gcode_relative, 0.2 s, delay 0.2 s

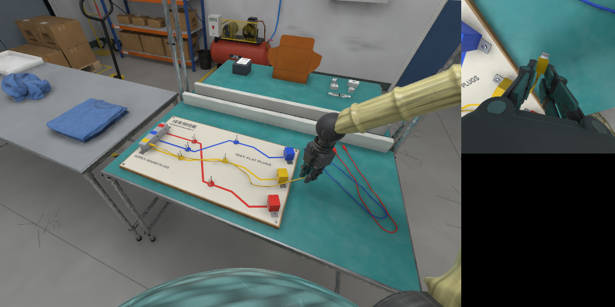R 556 -385 60, 2 1 -100, -97 -23 -2, 17. Camera 131 -14 661, 69 -11 -71, -16 -99 0

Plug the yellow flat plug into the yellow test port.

G91 G1 X-7.9 Y38.4 Z37.0 A0.1 B-4.2 C-3.2 S0.0
